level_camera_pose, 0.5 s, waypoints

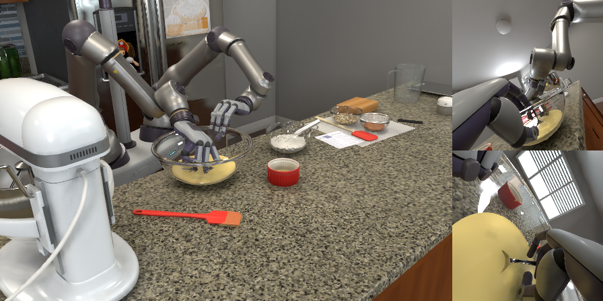R -99 513 1041, -13 91 -40, 76 -16 -63, 9, tips 17 29 113, 25 74 115, 5 36 98, -11 30 88. L -47 456 1218, -40 63 -66, 18 77 62, 34, tips 16 -27 137, 25 -77 138, 5 -77 138, -14 -77 134. Camera 542, -1 39 92, 100 4 0
R475628510487591460576484437009t500500500i500500500m500500500r500500500 L488614555460563434518577562034t500500500i500500500m500500500r500500500

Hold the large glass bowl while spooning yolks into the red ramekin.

R476622511487591460576484437010 L489613555460563434518577562034m500501500
